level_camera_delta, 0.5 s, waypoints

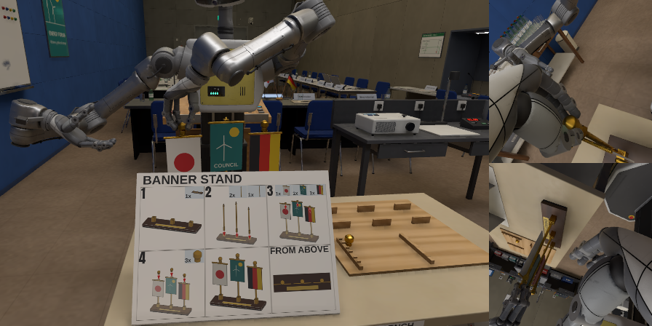R -439 216 1012, 94 -33 -8, 34 93 16, 104, tips 9 -10 133, 25 112 135, 7 113 135, -11 113 131. L -174 198 967, 0 100 0, 89 0 -46, 15, tips 16 -36 133, 25 -66 135, 6 -70 135, -11 -64 132. Base. Camera 509, 1 31 95, 100 -2 0

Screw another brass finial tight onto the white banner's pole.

R499500500500500500500 L498500499500610500485t501480493i498512496m500510497r500500500 B500500500
